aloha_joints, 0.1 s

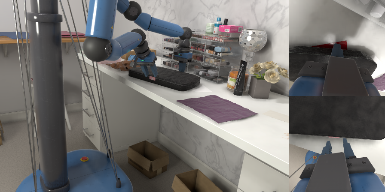R joints -34 -22 121 -10 -68 4, 372 -59 811, 51 16 -84, 49 -86 13, 40. L joints -22 45 32 0 -77 33, 626 -1 779, 1 0 -100, 20 -98 0, 0. Torso joints 672. Base. Camera -349 -1116 1126, 52 79 -32, 85 -53 6
[-0.376, 0.790, 0.564, 0.002, -1.347, 0.576, 0.00, -0.598, -0.392, 2.120, -0.169, -1.184, 0.068, 0.42, 0.672, 0.000, 0.000, 0.000]

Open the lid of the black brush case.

[-0.376, 0.790, 0.564, 0.001, -1.347, 0.576, 0.04, -0.611, -0.395, 2.117, -0.190, -1.173, 0.056, 0.42, 0.672, 0.000, 0.000, 0.000]
